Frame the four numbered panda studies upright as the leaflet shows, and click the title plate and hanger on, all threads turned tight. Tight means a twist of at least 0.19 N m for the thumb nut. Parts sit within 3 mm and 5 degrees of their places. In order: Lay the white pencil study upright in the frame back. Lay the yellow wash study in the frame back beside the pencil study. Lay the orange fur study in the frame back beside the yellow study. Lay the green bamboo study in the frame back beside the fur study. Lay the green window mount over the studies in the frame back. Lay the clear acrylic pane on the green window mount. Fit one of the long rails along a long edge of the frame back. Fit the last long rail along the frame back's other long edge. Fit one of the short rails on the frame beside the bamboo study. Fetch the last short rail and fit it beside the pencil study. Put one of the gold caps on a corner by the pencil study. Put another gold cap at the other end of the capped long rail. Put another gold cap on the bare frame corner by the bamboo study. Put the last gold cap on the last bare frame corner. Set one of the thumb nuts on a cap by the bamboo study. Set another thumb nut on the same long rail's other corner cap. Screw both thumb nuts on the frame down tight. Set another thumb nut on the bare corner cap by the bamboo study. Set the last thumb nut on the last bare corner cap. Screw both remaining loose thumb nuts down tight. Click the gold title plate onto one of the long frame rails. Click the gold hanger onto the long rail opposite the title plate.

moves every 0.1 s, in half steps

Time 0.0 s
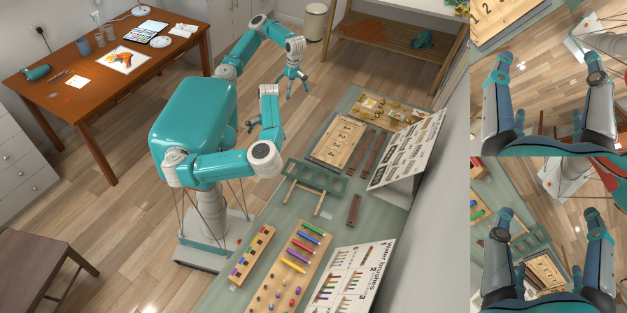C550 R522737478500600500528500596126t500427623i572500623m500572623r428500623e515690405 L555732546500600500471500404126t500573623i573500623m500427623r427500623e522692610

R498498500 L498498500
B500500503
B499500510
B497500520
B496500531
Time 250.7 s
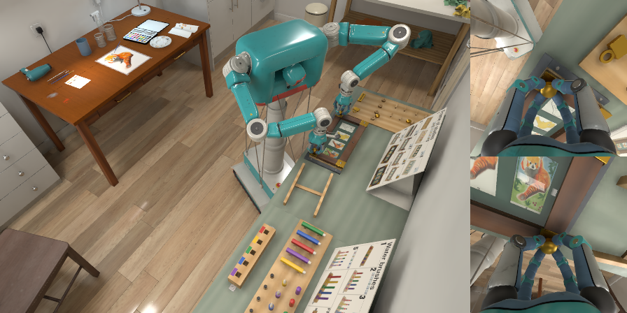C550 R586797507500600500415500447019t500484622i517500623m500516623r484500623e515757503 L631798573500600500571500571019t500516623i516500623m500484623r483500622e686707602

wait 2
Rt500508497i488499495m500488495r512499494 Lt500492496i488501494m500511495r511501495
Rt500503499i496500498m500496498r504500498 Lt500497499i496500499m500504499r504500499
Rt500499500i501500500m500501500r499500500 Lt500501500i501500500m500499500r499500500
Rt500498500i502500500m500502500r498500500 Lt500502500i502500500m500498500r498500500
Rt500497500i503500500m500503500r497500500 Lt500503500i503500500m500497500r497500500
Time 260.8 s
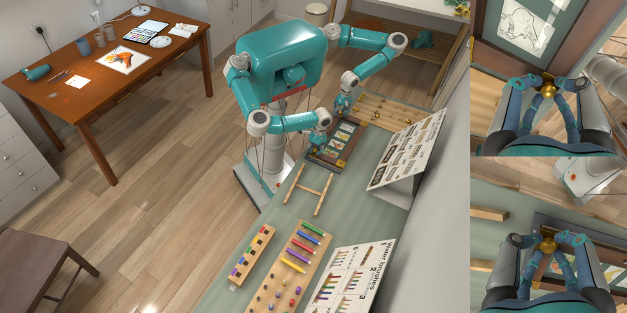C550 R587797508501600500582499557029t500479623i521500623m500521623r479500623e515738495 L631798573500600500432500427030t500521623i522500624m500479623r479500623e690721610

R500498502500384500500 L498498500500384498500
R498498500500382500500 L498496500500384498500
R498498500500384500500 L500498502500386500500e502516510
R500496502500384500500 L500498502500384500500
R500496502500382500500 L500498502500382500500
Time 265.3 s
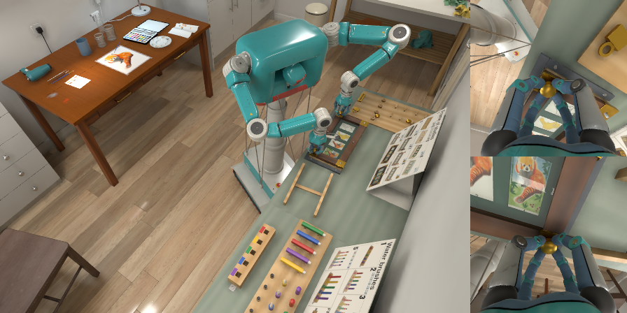C550 R587798508501600500410500457018t500484623i516500623m500516623r484500623e515757503 L631798573501600500580499560019t500516623i517500623m500484623r485500623e686706601

R498498502500524500500 L496498502
L496498502500504500500
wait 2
Rt500508496i487500494m500488494r512500494 Lt500490496i488500495m499513494r513500494
Rt500503499i496500498m500496498r504500498 Lt500497498i496500498m500505498r504500498
Rt500499500i501500500m500501500r499500500 Lt500501500i501500500m500499500r499500500
Rt500498500i502500500m500502500r498500500 Lt500502500i502500500m500498500r498500500
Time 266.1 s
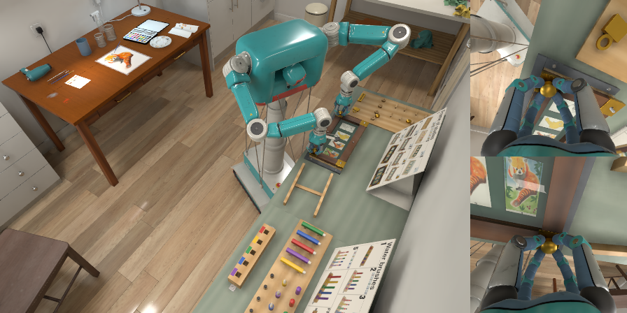C550 R587798508501600500408501461021t500483623i518500624m500518623r483500623e515757503 L631798573501600500583500556022t500518624i518500624m500483624r483500623e685705601

Rt500497500i503500500m500503500r497500500 Lt500503500i503500500m500497500r497500500
Rt500497500i503500500m500503500r496500500 Lt500503500i504500500m500496500r497500500
Rr497500500 Li503500500r497500500
R500496502t500498500i502500500m500502500
Rr499500500 Lm500498500
Rr499500500
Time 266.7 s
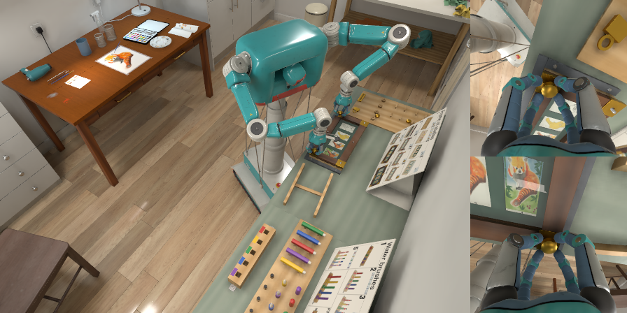C550 R586798508500600500408501461029t500479623i521500623m500521623r479500623e515758503 L631798573501600500583500556029t500521624i522500624m500479623r479500623e685706601

R500496500500492500500 L500498500500492500500
R500496500500452500500 L500498500500450500500
R500496502500408500500 L500496502500406500500e506512510
R500496502500388500500 L500496502500388500500
R498496500500384500500 L500496500500386500500
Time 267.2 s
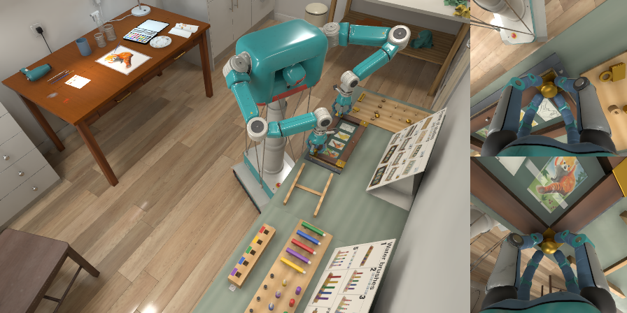C550 R587798508500600500454500411029t500479623i521500623m500521623r479500623e514753501 L631798573500600500527500596030t500521624i522500624m500478624r479500623e687708603

R500496502500382500500 L500496500500384498500
R500496502500384500500 L500496502500384498500e504514506
R500496500502384500500 L500498502500382500500
R498498500502384500500 L500498500500382500500
R498498502500384500500 L500498502500382500500
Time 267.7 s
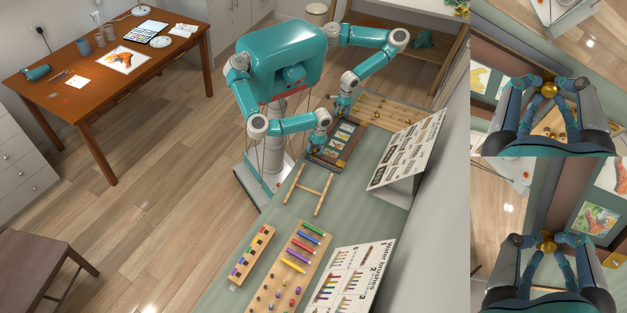C550 R586798508500600500559500419029t500479623i521500623m500521623r479500623e514746498 L631798572500600500426500567030t500521624i522500624m500478624r479500623e688714606

R500496502500384500500 L500498502500384500500e502516508
R500496502500384500500e502474490 L498498502500384500500
R500498502500384500500 L498496500500384500500
R500496500500382500500 L500496500500384498500
R498498502500382500500 L500500502500384498500
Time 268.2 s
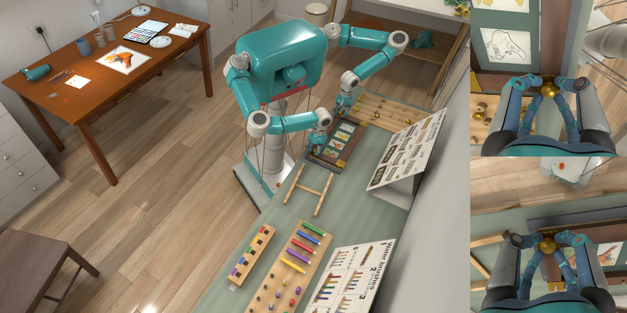C550 R587797508501600500599499517029t500479623i521500623m500521623r479500623e515740496 L631798573501600500407501464030t500521624i522500624m500478624r479500623e689718608

R498498500500384500500 L498498502500384500500
R500496502500384500500 L498496502500384500500e502514508
R500496502500384500500 L498498500500384500500
R498498502500384500500 L498498500500384498500
R500498500500382500500 L500498502500382498500
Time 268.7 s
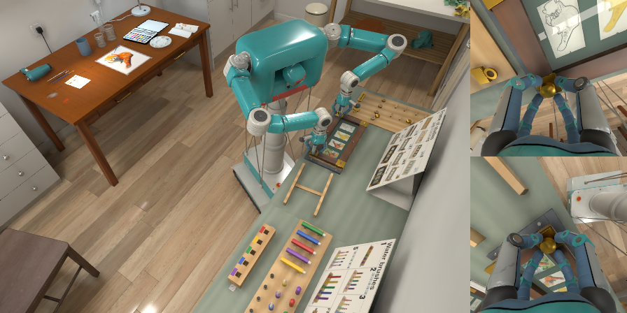C550 R587798508501600500530500595029t500479623i521500623m500521623r479500623e515736494 L631798572501600500490500400030t500521624i522500624m500478624r479500623e690724611

R500496500500382500500 L500498502500382500500e502516510
R498496502500384500500 L500498502500382500500
R500496502500384500500 L498496500500384500500
R500498502500382500500 L498498500500384500500e500520508
R500498502500384500500 L500498502500384498500
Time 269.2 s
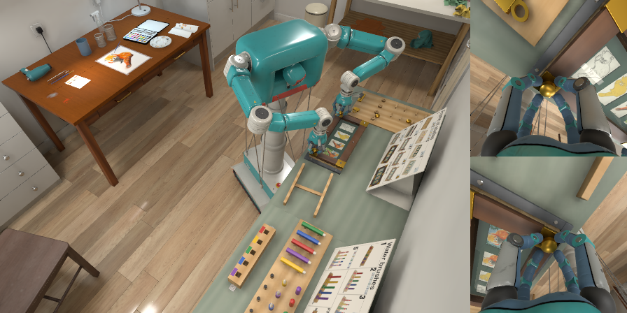C550 R587797508500600501428500569029t500479623i521500623m500521623r479500623e516733494 L631798572500600500585500447030t500521624i522500624m500478624r479500623e690729613

R498496500500384500500 L500498502500382498500
R498498500500390500500t500504500i495500500m500496500r504500500e502484498 L498498502500390500500t500494500i495500500m500505500r504500500e498518506
R500498502500432500500t500505500i494500500m500495500 L500498502500434500500i494500500m500506500r505500500
Rt500505500i494500500m500495500r505500500 L500498500500478500500t500493500i494500500m500506500r505500500
Rt500505500i499500499r505500500 Lt500499499i493500499m500506499r505500500
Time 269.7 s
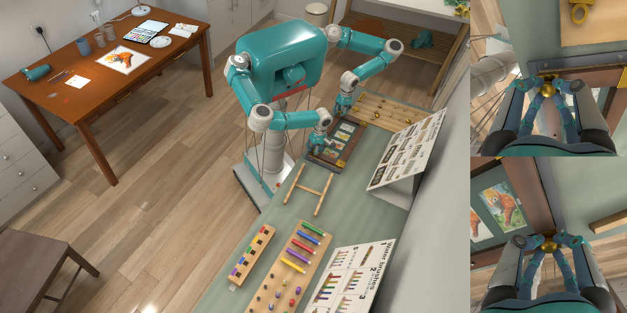C550 R587797508500600500401500513022t500483624i518500624m500518624r482500623e517730494 L631798573500600500600500508021t500517624i518500624m500483624r483500623e690733615

Rt500500499m500500499r503500500 Li498500499m500502499r505500500
Rt500505497i491500496m500492496r506500497 L498498502500500500500m500501499r503500500
Rt500509496i485500494m500487494r510500495 Lt500492497i491500496m500508497r506500497
Rt500509496i485500493m500487494r511500494 Lt500488496i484500493m500514494r511500494
R498496502500506500500i486500494 L498498502500508500500r512500493
R498496502500548500500 L498496500500550500500
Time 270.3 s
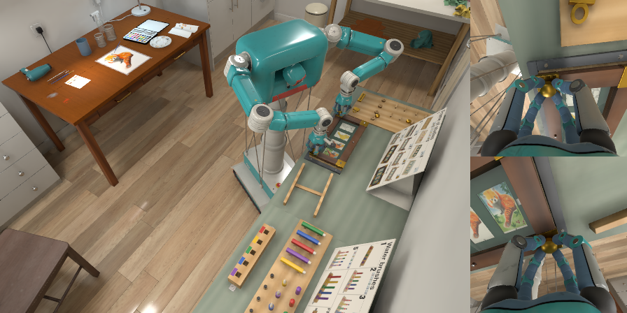C550 R587798508500600500401500515020t500484623i517500623m500517623r484500623e516730494 L631798573500600500600500505018t500516624i517500624m500484623r485500623e690733614

R498498502500592500500r510500495 L498498500500594500500t500490495
R498498502498612500500 L500498502500612500500e502478492
R500498502498618500500 L500498502500616502500
R500498502500618500500t500509495i486500493m500487494r512500494 L500498500500618502500
R500498502500618500500t500508496i487500494m501489495r510500495 L500498500498618500500e500478490
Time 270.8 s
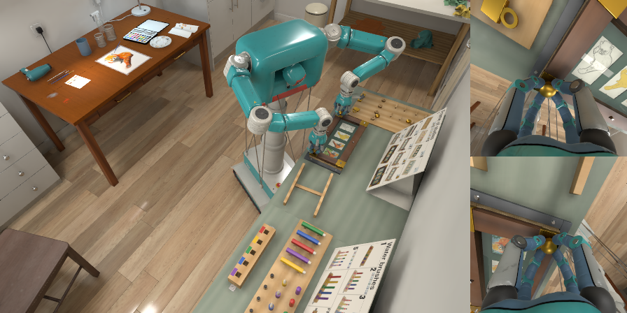C550 R587798507500600500460500592019t500484623i517500623m500517623r484500623e516733494 L631798573500600501558500418018t500515623i517500624m500484624r485500623e690728612

R500498502500616500500t500509495i485500493m501487494r512500494e500510502 L500498500498616500500
R500498502500616498500t500510495i484500492m501486493r513500493 L500498500500616500500t500490495i484500492m500515492r513500493
R500498502500618500500t500512494i482500491m501484492r515500492 L500498500500618500500t500489494i483500491m500517491r515500492
R500498504500618500500 L500498500498616502500t500487494i481500490m500518490r516500491
R500498504500618500500 L500498500498616502500e500478494
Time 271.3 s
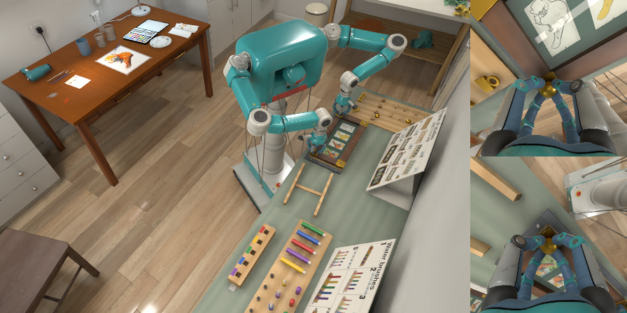C550 R587798507500600500564500577019t500484623i516500623m500516622r484500622e515737495 L631798573500600500454500411018t500515623i516500623m500484623r485500623e690723610

R500498502500618500500 L500498498498618500500t500488494i482500491
R500498502500616500500e500512504 L500498498500618500500
R500498502500616500500 L500498498500618502500
R500498502500616500500 L500498498498616502500
R500498502498618500500 L500498498498616502500e496480490
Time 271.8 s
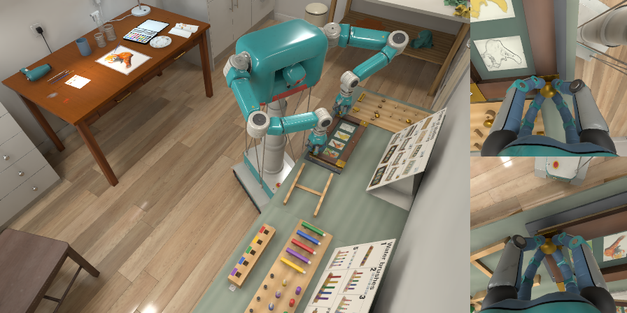C550 R586798508500600501597500477019t500484623i516500623m500516622r484500622e514742496 L631798573500600500400500502018t500515624i516500623m500484623r485500623e689718608

R500498502498616500500 L500498498498618500500
R500498502500616498500 L498498498500616500500
R500498502500618500500e498520508 L498498498500616500500e494480486
R500498502500618500500t500510495i485500493m501486494r514500493 L498498498498618502500
R500498502498616500500t500511495i484500492m501484493r516500492 L498498498498618502500
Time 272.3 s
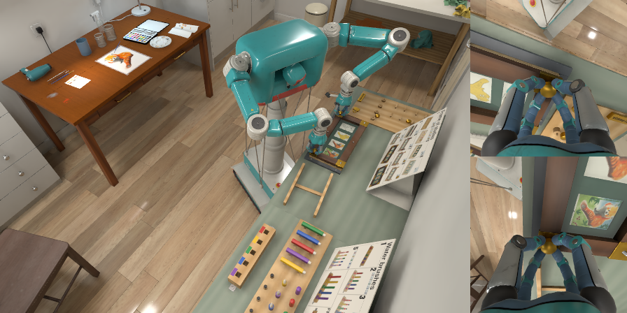C550 R587798508500600500523500403019t500484623i516500623m500517623r484500622e514748498 L631798573500600500458500591018t500515624i516500623m500484623r485500623e688712605

R500498502500616500500 L498498500500616500500
R500498502500618500500m500484492 L498498500500618500500e490478482
R500498502500618500500e502524512 L498498500500618502500
R500498502498616500500 L496498500498616502500
R500498502498608500500 L498498500498608500500
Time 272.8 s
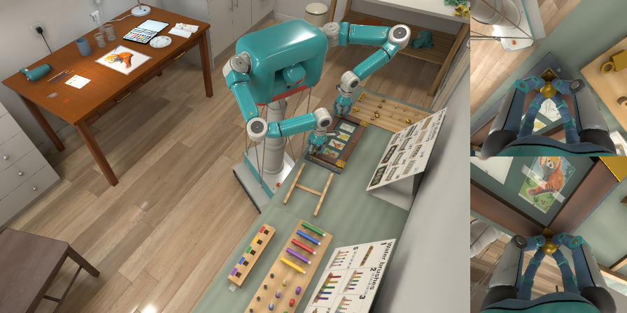C550 R587798508500600500423500436019t500484623i516500623m500517623r484500622e515755502 L631798573500600500562500579018t500516624i516500624m500485623r485500623e686707602

R498498502500566500500 L498498502500568500500t500488494i484500492m500515492r515500492
R498498502500522500500 L498498502500524500500t500487494i482500491m500517491r517500491
R500498502500504500500 Lt500491496i487500494m500512494r512500494
Rt500508496i488500495m501489495r511500495 Lt500490496i486500494m500513494r513500494
Rt500506497i491500496m500492496r508500496 Lt500493497i490500496m500509496r509500496
Rt500502499i497500499m500497499r503500499 Lt500497499i496500499m500503499r503500499
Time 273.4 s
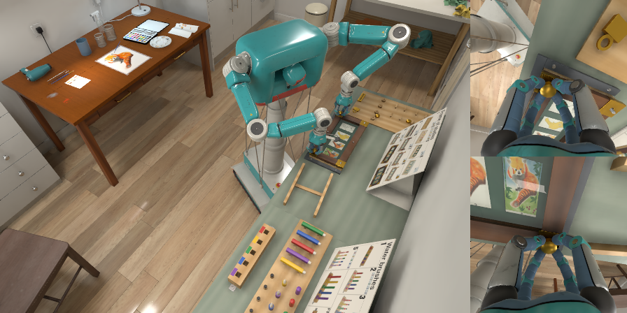C550 R587798508501600500408501461021t500484623i517500624m500518623r483500623e515758503 L631798573500600500582500557019t500516624i517500624m500484624r484500623e685705601

Rt500499500i501500500m500501500r499500500 Lt500501500i501500500m500499500r499500500
Rt500498500i502500500m500502500r498500500 Lt500502500i502500500m500498500r498500500
Rt500497500i503500500m500503500r497500500 Lt500503499i503500499m500497499r497500499
Rt500497500r497500500 Lt500504499i504500499m500496499r496500499
Rr498500500 Lt500504500m500496500r495500500
Rt500498500i502500500m500501500 Lt500502500r497500501
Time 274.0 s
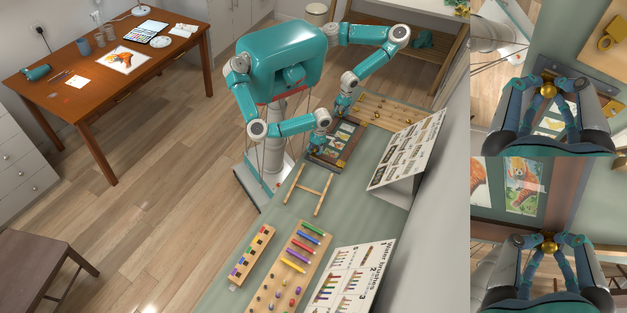C550 R587798508501600500408501461027t500480623i521500624m500521623r480500623e515758503 L631799573500600500582500557029t500521624i521500623m500479623r479500623e685705601

R498498502500492500500r499500500 L500498500500492500500i501500500
R498498502500452500500m500501500r499500500 L500496500500450500500
R498496500500408500500r499500500 L500496500500408498500e504514506
R500496500500386500500 L500496502500388498500
R500496500500384500500e498466482 L498496502500384500500
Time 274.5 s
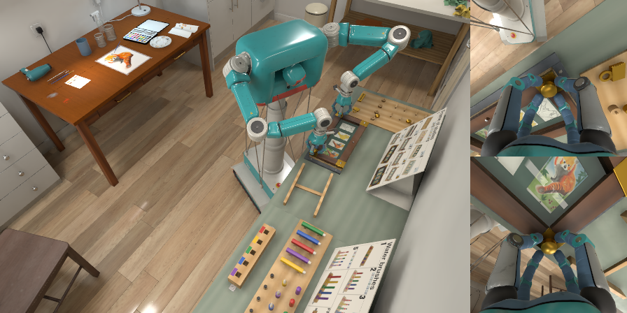C550 R587798508500600500454500411029t500479623i522500624m500522623r479500623e514754501 L631798572501600500527500596030t500521623i522500623m500478623r478500624e686708602

R500496502500384500500 L498496502500382500500
R498496502500384500500 L500498502500384500500e506516510
R498498502500382500500 L500498502500384500500
R500496500502384500500 L500498500500384500500
R500498500502384500500 L500498500500382500500e504520508
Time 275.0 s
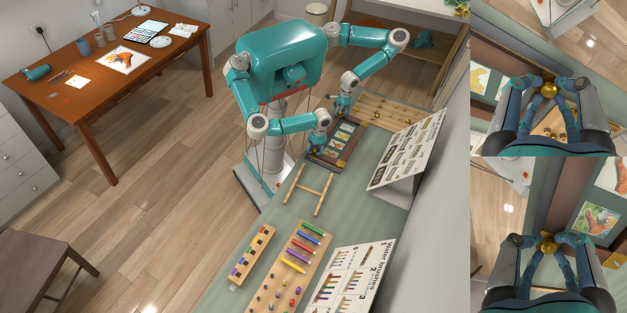C550 R587798508500600500559500419029t500479623i522500624m500522623r479500623e514746498 L631798573500600500426500567030t500521623i522500623m500478623r478500624e688714606

R500496500500384500500 L500498500500382498500
R498498502500384500500 L498498502502384498500
R500496502500382500500 L498498502500384500500
R500498502500382500500 L500498502500384500500e504514510
R498496500500384500500 L500496502500384500500
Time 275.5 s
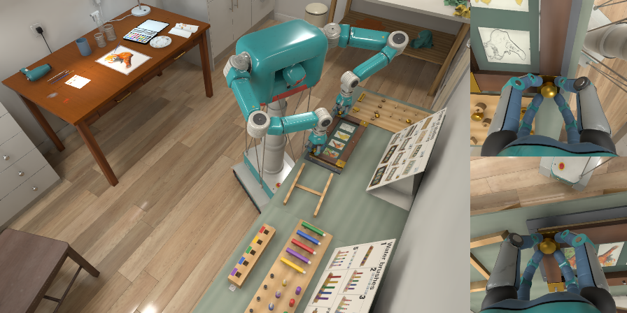C550 R587798508500600500599500517029t500479623i522500624m500522623r479500623e515741496 L631798573500600500407500464030t500521623i522500623m500478623r478500624e689719608

R498498502500384500500 L498496500500384498500
R500496502500384500500e504476496 L498498502500384498500
R500496502500382500500 L500498502500382500500
R500496502500382500500 L500498502500382500500e500516508
R498498502500384500500 L498498502500384498500
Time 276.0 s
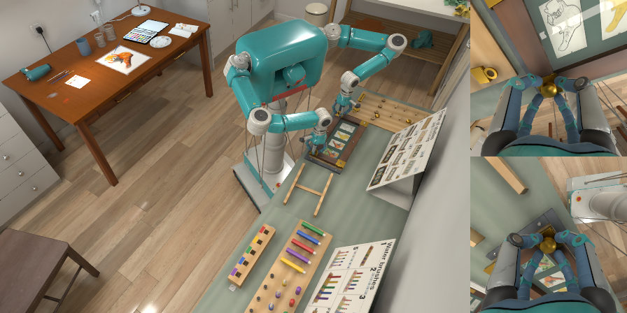C550 R587798508501600500530500595029t500479623i522500624m500522623r479500623e515735494 L631798573500600500491500400030t500521623i522500623m500478623r478500624e690724611

R498498500500384500500 L498498500500384498500
R500496500500384500500 L500498500500384500500
R500498502500382500500 L500498502500382500500e498520508
R498498502500382500500 L500498502500382500500
R498496500500384500500 L498498500500384500500e498518506
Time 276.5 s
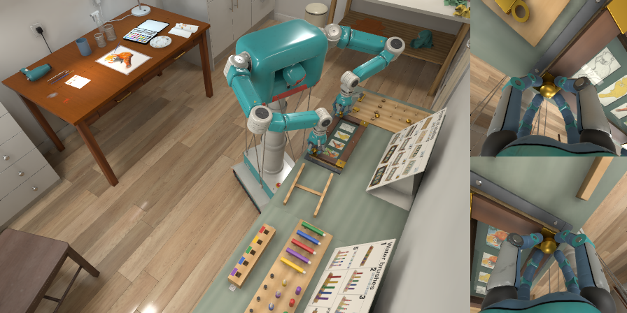C550 R586798508500600500436500577029t500479623i522500624m500522623r479500623e516732494 L631798573500600500579500438030t500521623i522500623m500478623r478500624e690730613

R500496502500382500500 L498498500500384498500
R500498502500390500500t500504500i494500499m500495500r504500500 L500498502500392498500t500495500i496500500m500504500r505500500
R500498502500432500500t500505500 L500498502500432500500t500494500i495500500m500505500r506500500
Rt500505500i494500500m500494500r504500500 L498496502500476500500t500494500i495500500m500505500r506500500
Rt500505500i499500500m500494500r505500500 Lm500505500r506500500
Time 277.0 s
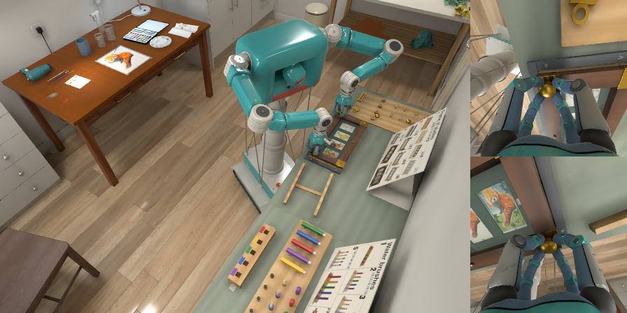C550 R587798508500600500401500513022t500483624i518500624m500518624r482500623e516730494 L631798573501600500600499508022t500517624i519500624m500482624r483500624e689734615

R498498502500500500500t500500499i500500499m500499499r505500500 Lt500498499i498500499m500501499r503500499
Rt500503498i494500497m500494497r503500498 Lt500494497i492500497m500507497r508500496
Rt500507496i487500494m500488494r508500495 Lt500489494i485500493m500513493r514500492
Rt500510496i485500494m500486494r510500494 Lt500487493i482500490m500517491r517500490
R500496502500508500500m500487494 L498498502500508500500
R500496502500548500500r511500495 L498496502500548500500i483500491e502486494
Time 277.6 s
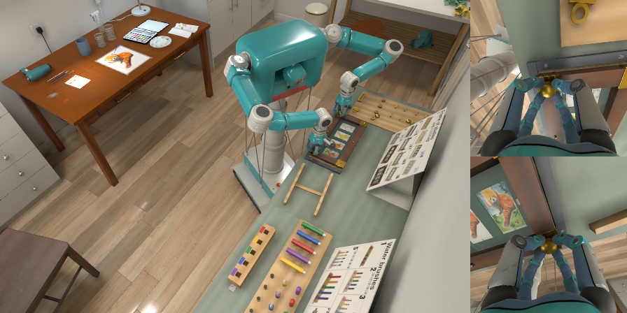C550 R586798508500600500401500515019t500484623i517500623m500516623r484500622e516730494 L631798573501600500600499505019t500516623i517500623m500484623r485500623e689734615

R500496502500590498500m500487494e498504500 L498496502500594500500i484500492
R498496502500610498500 L498496502500614500500
R498498502500612500500t500509496i486500494 L500498502500616502500
R500498502500614500500m500486493r512500494 L500498502500616502500e500478492
R500498502500614500500t500510495i486500493 L500498502500618500500
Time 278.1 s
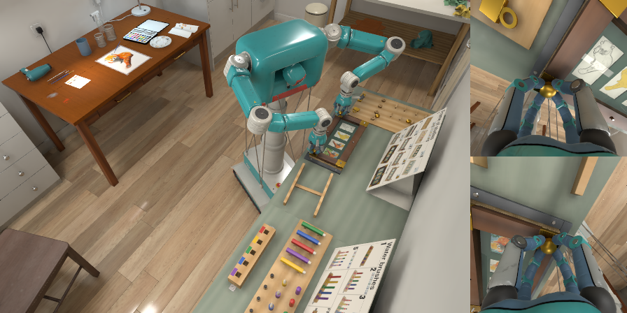C550 R587798508501600500447500585019t500484623i517500623m500516623r484500622e516733494 L631799573500600500567500425018t500515623i517500623m500484622r485500623e690728612

R498498502500614500500m500485493 L500498500498618500500
R498498502500614500500i485500492m500485492r513500493e500510502 L500498500498616500500e500480492
R500498502500614500500t500511495m500484492r514500493 L500498500500618500500
R500498502500612500500t500512494i484500492m500483491r515500492 L500498500500618500500
R500498502500614500500 L502498500500618502500
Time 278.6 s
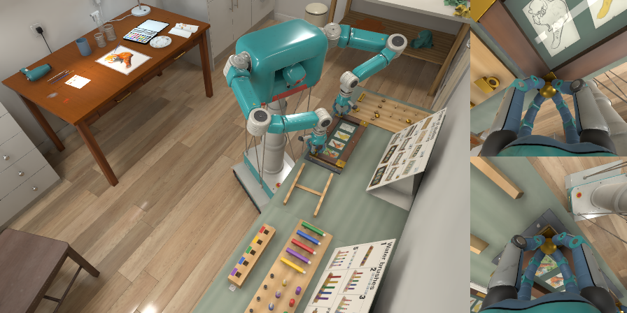C550 R587798508501600500559499581019t500484623i516500623m500516623r484500622e515737495 L631799573501600500452501412018t500515623i517500623m500483623r485500623e689723610

R500498502500606500500 L502498500498610502500e498476492
R498498502500566500500 L500498498498568500500
R500498502500524500500 L500496498500524500500
L500496498500504500500
hold
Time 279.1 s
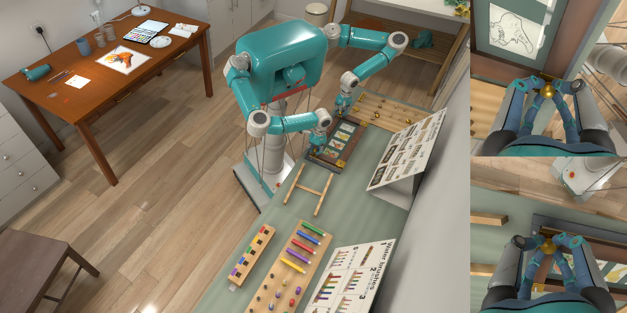C550 R587798507500600500591500541019t500484623i516500623m500516623r484500622e515739495 L631799573500600501414500448018t500515623i517500623m500484622r485500623e689720608

R498498502500504500500t500514492i480499489m500480489r519499490 L500498498498504500500t500486493i481500490m500519490r520500489
R500498502500526500500t500522486i470499479m500470479r529499480 L500498498498526500500t500478486i470500480m500529480r530500479
R500498502500550500500t500525483i466499475m500466474r533499475e500500500 L500496498500550500500t500475483i467500475m500533475r534500473
R500496502500562500500i466499475m500466474r533499475 L500496498500562500500i467500475m500533475
R500496502500566500500 L500496500498564500500
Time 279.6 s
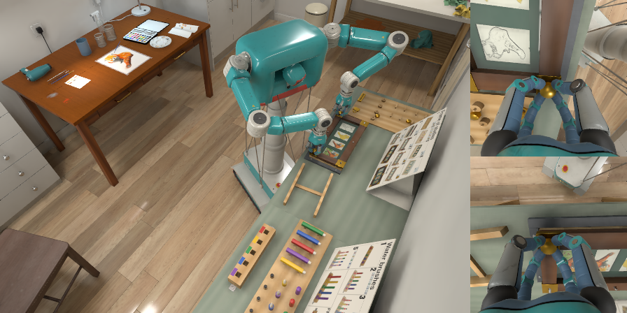C550 R586798507500600500599500511017t500485622i515500622m500515623r485500622e515740495 L631799573500600501402500478017t500515622i516500622m500484622r485500623e689718608

R500496504500566500500i467499475r532499475 L500496500498564500500
R500496504498566500500 L500496500500566500500
R500496502500564500500 L500496498500566500500
R498496502500564500500 L498496500498566502500e498484494
R500496502500566500500 L498496500498564502500
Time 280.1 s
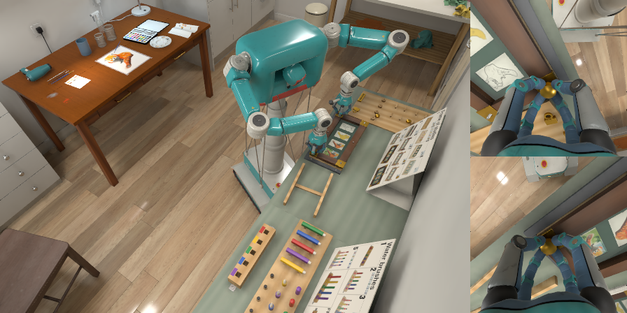C550 R586798508500600500588500452017t500485622i515500622m500515623r485500622e514743496 L631799573500600500408500538017t500514622i516500622m500484622r486500622e689716607

R500496502500566500500 L498496500500564500500
R498496502498566500500 L498496500500566500500
R500496502498566500500 L498496500498566500500
R500496502500566500500 L498496500498566500500
R498496502500566500500 L498496500500566500500
